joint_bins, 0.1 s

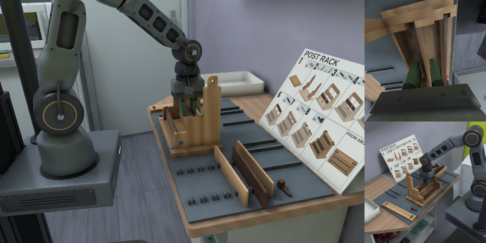R joints -20 11 120 -2 49 105, 409 125 107, 0 -2 -100, -99 -11 0, 22. Torso joints 406. Base. Camera 307 -706 457, 9 90 -42, 99 -11 -2

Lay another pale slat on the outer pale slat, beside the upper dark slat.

128 123 126 128 135 127 60 128 128 128 128
